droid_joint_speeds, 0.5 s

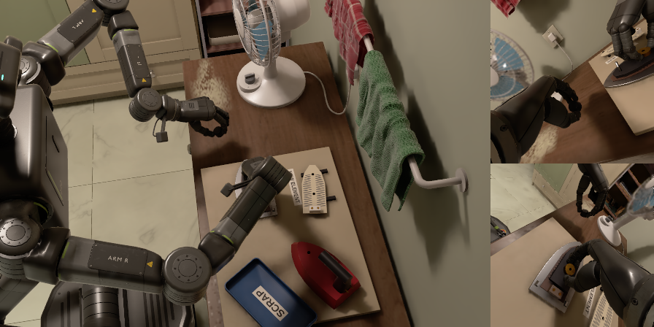R joints 78 20 -83 68 107 -65 -59, 519 -9 51, 1 -1 -100, -15 99 -1, 24, tips 15 27 124, 23 66 125, 6 66 125, -10 43 57, -22 42 52. L joints 92 53 -119 133 6 -75 105, 455 189 72, 37 1 -93, -93 -1 -37, 20, tips 15 -29 124, 24 -63 125, 7 -65 125, -10 -42 58, -22 -41 52. Torso joints 285. Camera 422 -836 1343, 6 58 -82, 98 -19 -6

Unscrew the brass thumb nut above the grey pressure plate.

[0.15, 0.22, -0.34, 0.69, -1.14, 0.55, 2.34, 0.65, 0.000, -0.005, 0.000, 0.000, 0.007, 0.000, 0.000, 0.007, 0.000, 0.000, -0.009, 0.013, 0.002, -0.005, 0.013, -0.01, 0.00, 0.00, -0.01, -0.01, 0.01, 0.00, 0.96, 0.002, -0.018, -0.004, -0.001, 0.008, -0.001, 0.000, 0.008, -0.003, 0.000, -0.001, -0.002, -0.001, -0.001, -0.004, 0.002]
